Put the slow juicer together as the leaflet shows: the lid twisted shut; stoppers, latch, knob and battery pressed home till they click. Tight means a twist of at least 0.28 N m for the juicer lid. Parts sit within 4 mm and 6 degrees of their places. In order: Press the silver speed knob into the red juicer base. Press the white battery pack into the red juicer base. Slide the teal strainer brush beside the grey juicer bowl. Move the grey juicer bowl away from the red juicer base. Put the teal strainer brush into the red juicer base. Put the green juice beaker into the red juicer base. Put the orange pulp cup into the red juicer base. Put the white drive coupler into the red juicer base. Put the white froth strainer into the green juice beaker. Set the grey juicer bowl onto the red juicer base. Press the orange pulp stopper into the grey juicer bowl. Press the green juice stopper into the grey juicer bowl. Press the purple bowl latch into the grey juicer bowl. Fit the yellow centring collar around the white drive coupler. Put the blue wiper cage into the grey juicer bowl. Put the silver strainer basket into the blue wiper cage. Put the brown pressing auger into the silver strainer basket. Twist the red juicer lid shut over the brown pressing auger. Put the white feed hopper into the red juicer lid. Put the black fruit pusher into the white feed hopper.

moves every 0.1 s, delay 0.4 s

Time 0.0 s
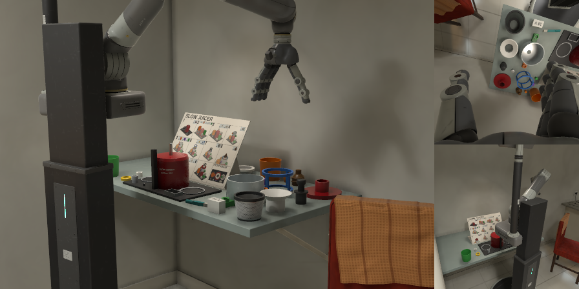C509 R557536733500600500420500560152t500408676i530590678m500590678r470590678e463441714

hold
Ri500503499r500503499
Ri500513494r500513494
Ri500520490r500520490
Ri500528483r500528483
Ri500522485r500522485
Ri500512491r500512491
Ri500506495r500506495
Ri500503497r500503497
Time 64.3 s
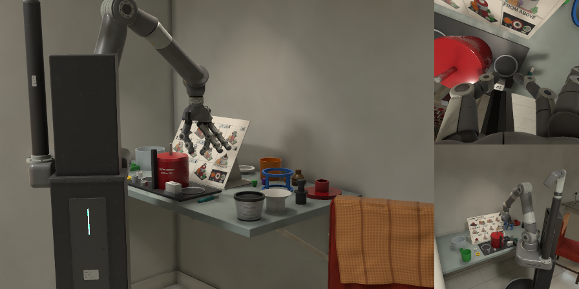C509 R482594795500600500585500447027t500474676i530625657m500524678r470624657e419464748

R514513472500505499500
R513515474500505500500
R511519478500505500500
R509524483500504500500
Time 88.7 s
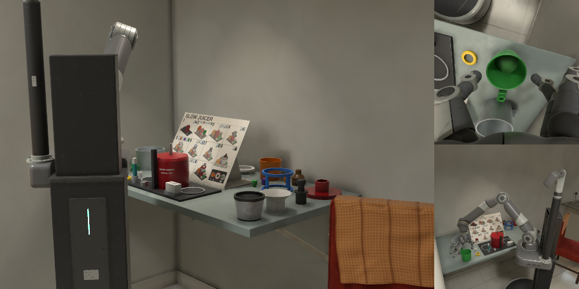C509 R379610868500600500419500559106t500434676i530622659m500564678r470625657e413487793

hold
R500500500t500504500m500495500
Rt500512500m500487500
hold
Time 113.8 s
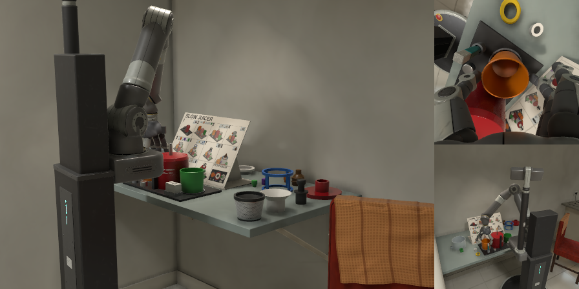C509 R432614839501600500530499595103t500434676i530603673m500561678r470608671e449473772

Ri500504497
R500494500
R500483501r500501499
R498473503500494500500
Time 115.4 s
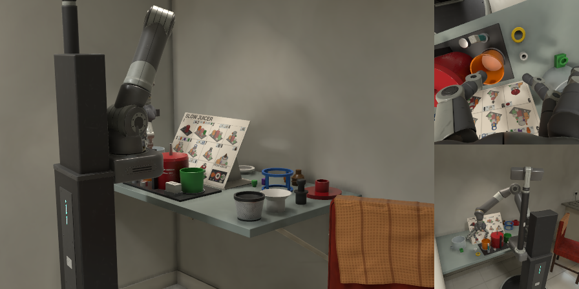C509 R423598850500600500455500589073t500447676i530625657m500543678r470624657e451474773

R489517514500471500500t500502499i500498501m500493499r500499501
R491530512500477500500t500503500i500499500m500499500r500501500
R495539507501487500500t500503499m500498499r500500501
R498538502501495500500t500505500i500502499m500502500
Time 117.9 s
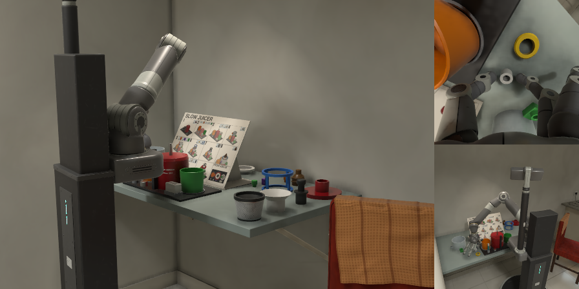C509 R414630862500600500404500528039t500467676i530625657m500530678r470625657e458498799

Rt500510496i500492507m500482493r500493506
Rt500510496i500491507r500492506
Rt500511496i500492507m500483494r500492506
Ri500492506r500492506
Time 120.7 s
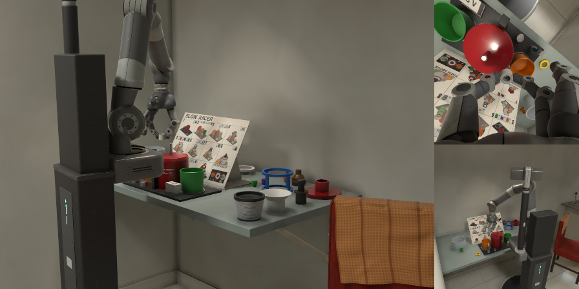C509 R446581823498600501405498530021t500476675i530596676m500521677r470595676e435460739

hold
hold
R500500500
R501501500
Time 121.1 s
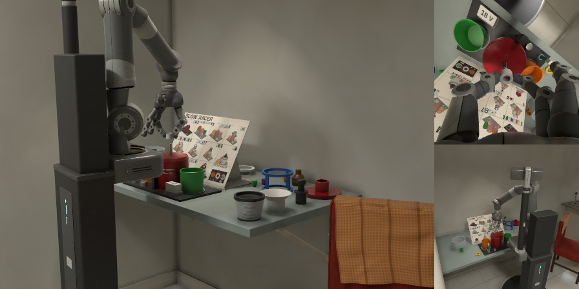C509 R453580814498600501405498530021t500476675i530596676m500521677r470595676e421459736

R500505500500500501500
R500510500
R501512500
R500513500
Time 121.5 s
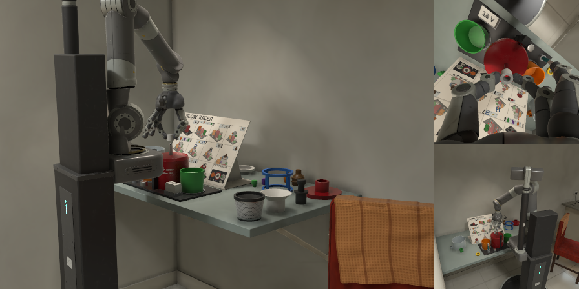C509 R454581814498600500405498530021t500476675i530596676m500521677r470595676e421459736

R499517500
R500520500
R501519500e521503506
R500516500e516503506
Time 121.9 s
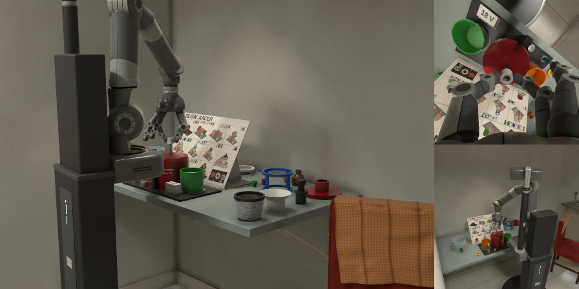C509 R454585814497600500405498530021t500477675i530596676m500521677r470595676e427459737

R500512500
R500508500
R500504499
R500501499
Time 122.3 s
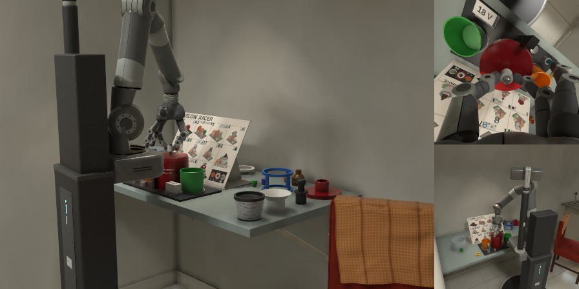C509 R454593814497600500405497530021t500477675i530596676m500521678r470595676e438461739

hold
hold
Rt500505498m500491497
Rt500499500m500499500
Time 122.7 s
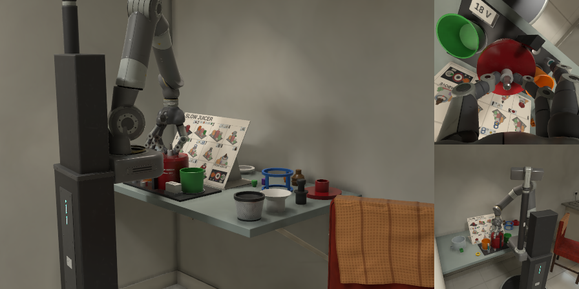C509 R454596814498600500405498530021t500477675i530596676m500521677r470595676e442461741

Rt500498500m500501500
Rt500497500m500503500
Rt500497500m500504500
Rt500495500i500508496m500505500r500508496
R500500500t500494500i500518490r500517491
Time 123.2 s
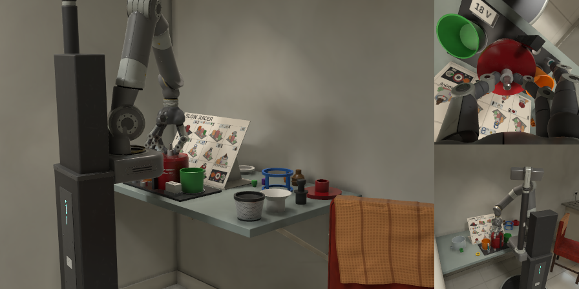C509 R454596814498600500405498530023t500476675i530596676m500522678r470595676e442461741

Rt500494501i500520488r500522486
Rt500495501i500518488r500519487
Ri500512491r500512491
Rt500497501i500508494r500508494
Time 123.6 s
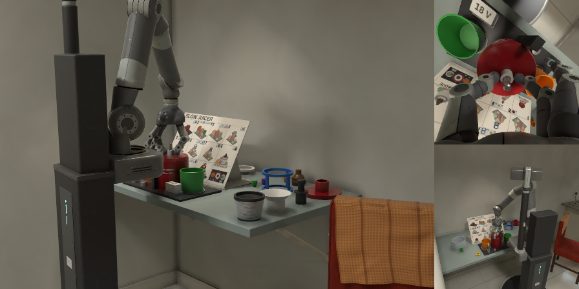C509 R454597813498600500405498530031t500472675i530600674m500527678r470599675e442461741

Ri500504496
Ri500502498r500502498
R503497504500501500500i500502498r500503497
R508490513500503500500i500505496
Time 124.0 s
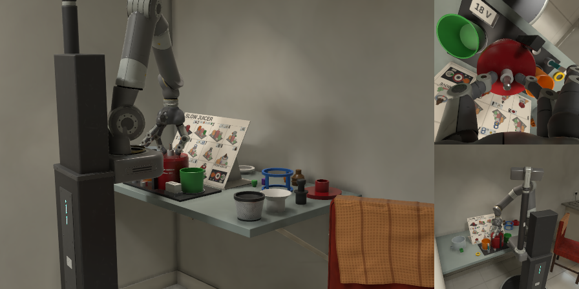C509 R454596814498600500405498530036t500468676i530621660m500528678r470622660e442461741

R514482521501504500500t500501500
R521476527501504500500t500502499i500503497
R526474529501505500500t500493499m500510500
R530474529501505500500t500484500m500518500
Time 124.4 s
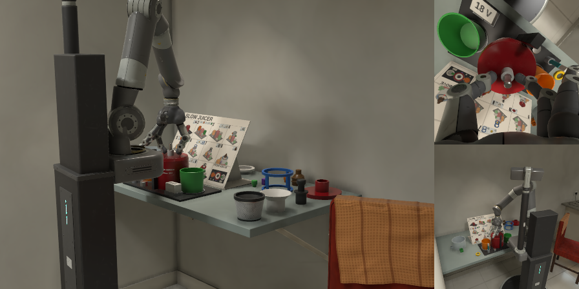C509 R455595815498600500405498531038t500467676i530621660m500528678r470622659e442461741

R531473527501505499500t500476500m500525500
R531473526501505499500t500473500m500527500
R531474526501505499500t500474500m500524500
R533476526501505499500m500516500
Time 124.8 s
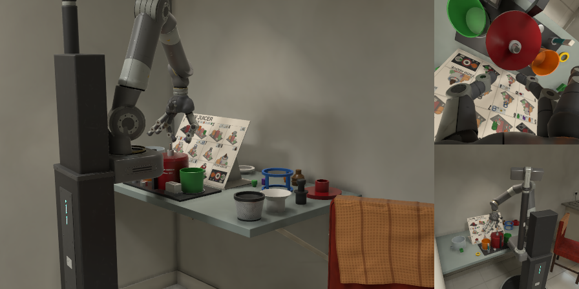C509 R465585827498600502407497538045t500465676i530625657m500533678r470622659e448463743

R533476526501505500500
R534477526500505500500
R535479526500505499500
R535482527501505499500
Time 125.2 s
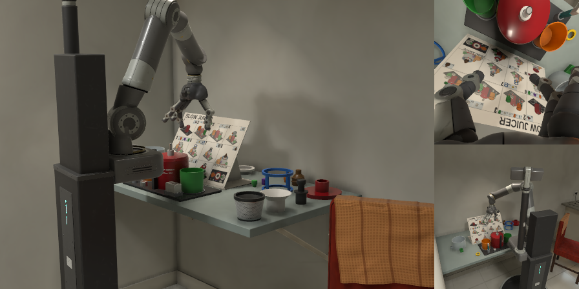C509 R479573839499600503411497545104t500436676i530625656m500564678r470622659e456466747

R536487528502505500500
R537495529502505502500
R537504530503505502500
R537512529503505502500
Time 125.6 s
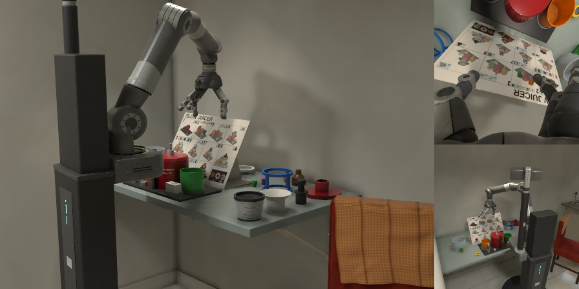C509 R494563851499600504414497552115t500430676i530625656m500568678r470622659e466472755

R535520527503502502500
R531528525503499501500
R526535520503496500500
R520540515503493498500e518527512
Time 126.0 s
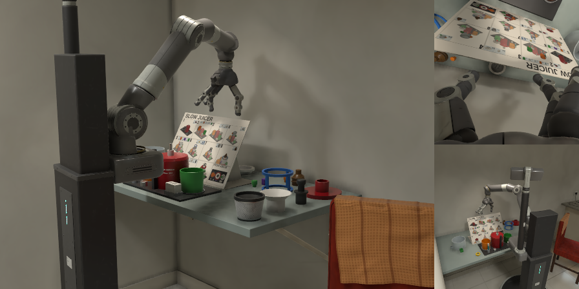C509 R510562864496600507419493558116t500429676i530625656m500568678r470622659e476483766

R516544512502490497500e516525509
R513546509502489497500e514523507
R510547507502489496500
R508548505502489495500
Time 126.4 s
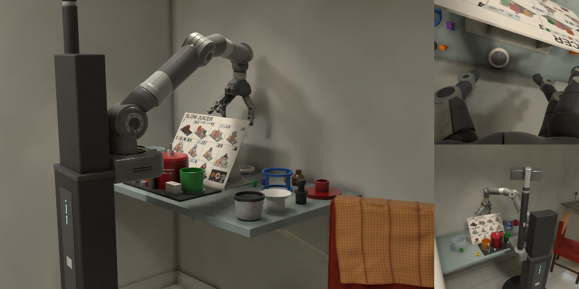C509 R523575874494599509418490556116t500429676i530625656m500568678r470622659e485497777

R505548503503490495500
R502548501504491495500
R499541498504493495500
R497531497504496495500
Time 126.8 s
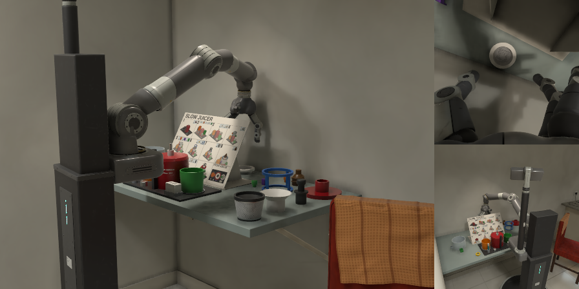C509 R528596878497599510409493541116t500429676i530625656m500568678r470622659e491509781

R497519497503498496500
R498508498
R500501500
hold
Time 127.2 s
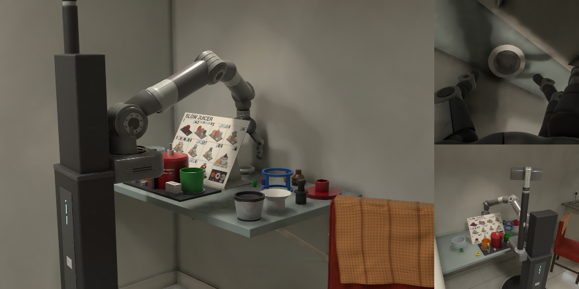C509 R529615878503599515405498530116t500429676i530625656m500568678r470622659e495514781

hold
R500509500500499500500
R500517500
R500519500
R499516500
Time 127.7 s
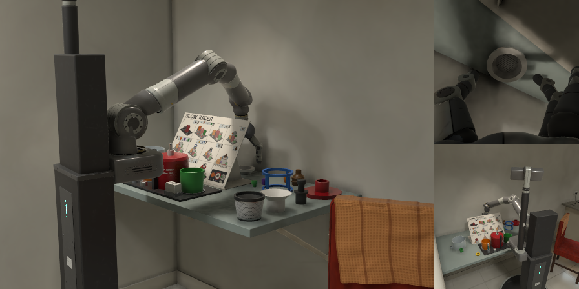C509 R529619878505598517404500529116t500429676i530625656m500568678r470622659e495513780

R500513499
R500510500
R500506500
hold
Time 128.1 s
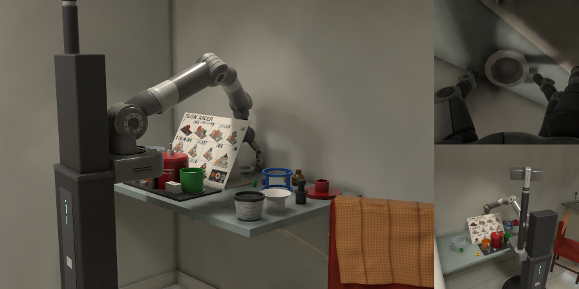C509 R529624878505599516404500528116t500429676i530625656m500568678r470622659e496516781

hold
Rt500507500m500497500r500503498
Rt500515500m500489500
Rt500513500
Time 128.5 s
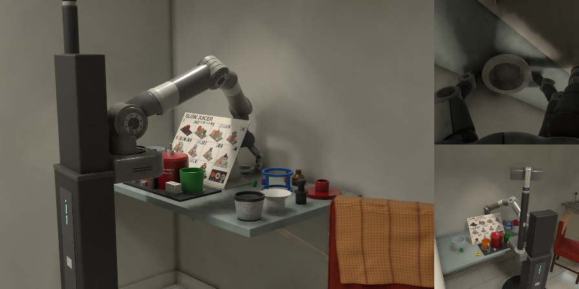C509 R529629878505599517404500528116t500429676i530625656m500568678r470622659e497519782

Rt500508500m500489500
Rt500494500m500500499
Rt500495500i500498502m500495500r500498502
Rt500500501i500493506m500491500r500494506
Rt500508500i500493506m500484500r500493506
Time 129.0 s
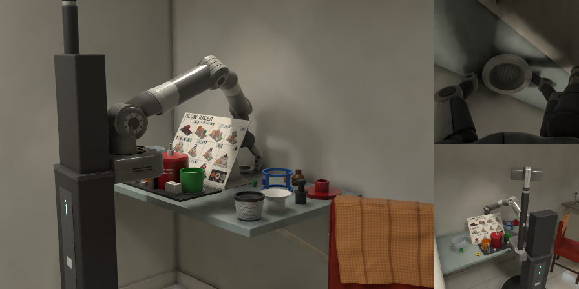C509 R529629878505598517404500528098t500440676i530625656m500561678r470624657e497519782

Rt500509500i500492506r500492506
Rt500511499i500492506m500487499r500492506
Ri500492506r500492506
Ri500492505r500492505
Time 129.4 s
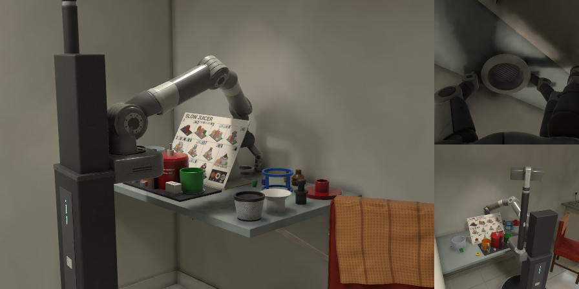C509 R529629878505598517404500528098t500436676i530623658m500557678r470623659e497519782

Rt500509500i500492505m500486499r500492505
R500498500i500492505r500492505
R501488499499500502500i500492505r500492505
R503475498497501503500i500492505r500493504
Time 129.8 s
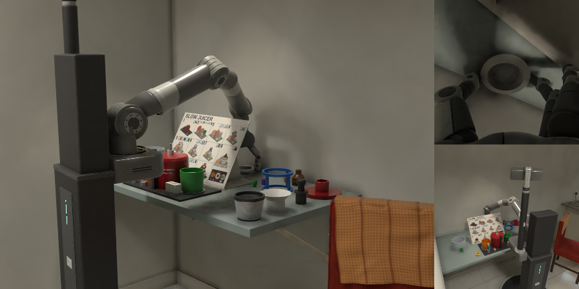C509 R529629878505598517404500528095t500437676i530614665m500556678r470614666e497519782

R505463497496503504500e497494500
R505456496495505505500
R505452494495507504500
R502452493496508503500r500498501
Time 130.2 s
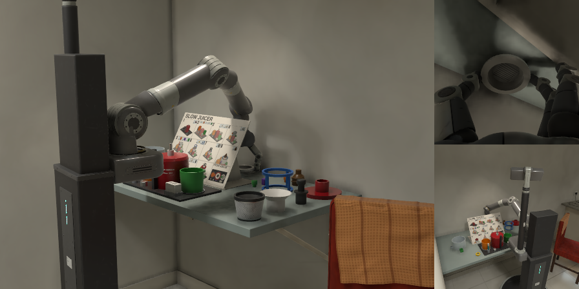C509 R529627878504599516404499528095t500438676i530604672m500556678r470603673e497518781

R500452490497510502500
R499453488498512502500
R496454486499513501500
R494455485499514500500
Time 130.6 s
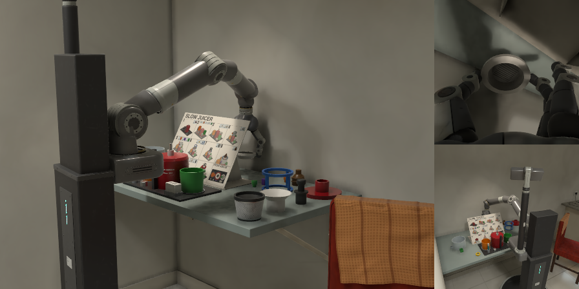C509 R531609876499600510407495535095t500438676i530598675m500556678r470599675e494514781

R493455483499515500500
R492456482499516500500e487473482
R489458479500516500500
R487461476500517500500
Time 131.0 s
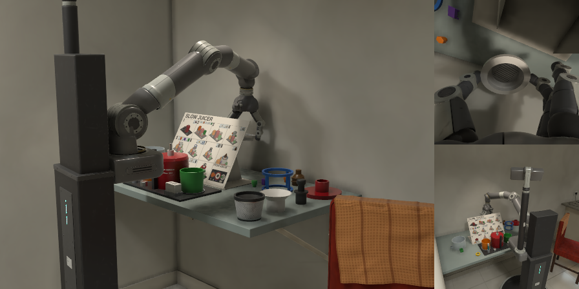C509 R530588871498600508414494551095t500438676i530598676m500556678r470597676e490503778

R482467471500518499500
R477476468500519499500
R474487464500520499500
R472496462501519499500
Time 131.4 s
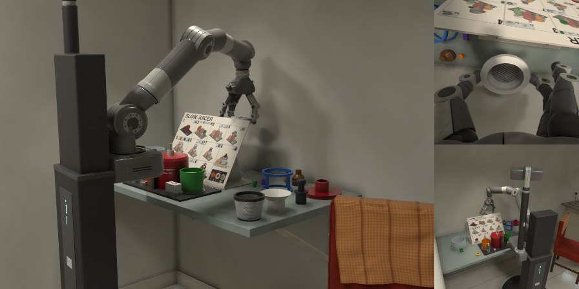C509 R527568863500600508429495570095t500437676i530598676m500556678r470597676e483490769

R472504461501519499500
R472509462500520498500
R474516464499520498500
R475520465499519499500
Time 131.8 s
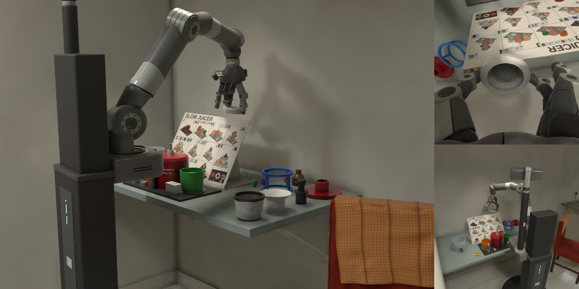C509 R517558848505600508453495588095t500437676i530598676m500556678r470597676e470474755

R477523465499520499500
R478526466499521499500
R478528468499521499500
R479529469499521499500
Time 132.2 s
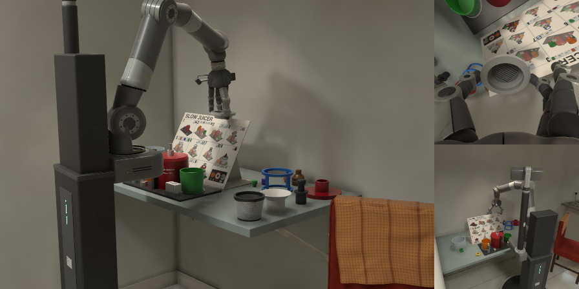C509 R505562832511599507481495598095t500437676i530598676m500556678r470597676e452464744

R480530469498521500500
R480531470498521500500
R480531471498522500500
R479531471498522500500
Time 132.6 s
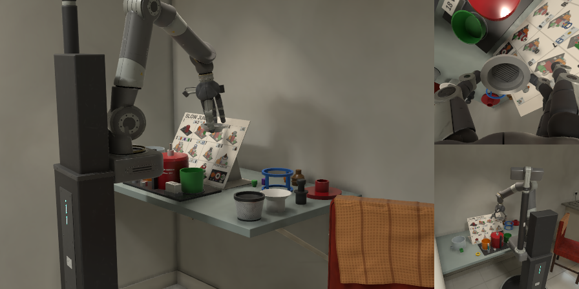C509 R496573816514599503513495599095t500437676i530598676m500556678r470597676e439461739

R479531473498521500500
R479530475498521500500
R482525481498517500500
R487518487499512500500
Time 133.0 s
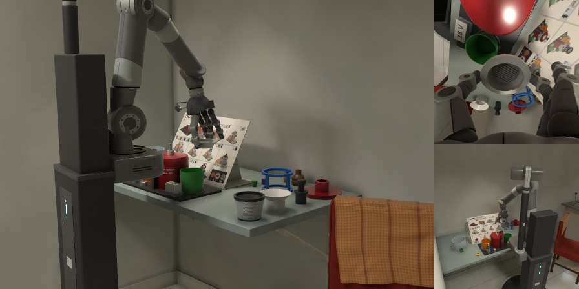C509 R487587802515599496545497589095t500437676i530598676m500556678r470597676e435460738

R493509494500506500500
hold
hold
R500500500
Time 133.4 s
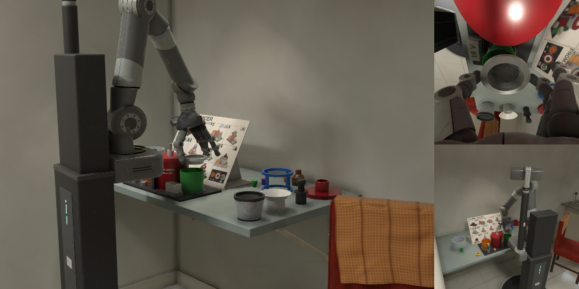C509 R478600791513599489570499572095t500437676i530598676m500556678r470597676e437460739

R500501500
R500504500
R500508500500500499500
R500509500
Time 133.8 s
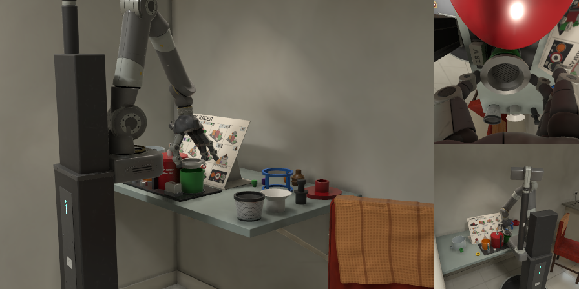C509 R476602790512599488573499568095t500437676i530598676m500556678r470597676e437460740

R500508500
R500508499
R500509500
R500508500
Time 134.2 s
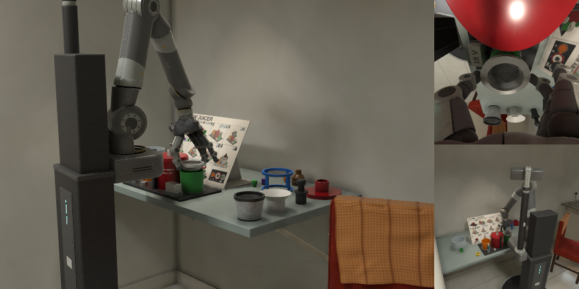C509 R476605790513598488573499568095t500437676i530598676m500556678r470597676e439461741

R500506500
hold
R500501500
hold
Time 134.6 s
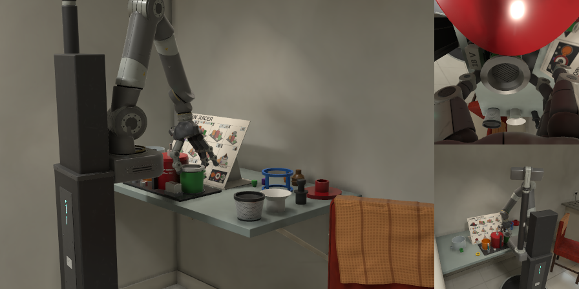C509 R476609790513598488573499568095t500437676i530598676m500556678r470597676e443462743

hold
R500500500500500500500
hold
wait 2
R500500500
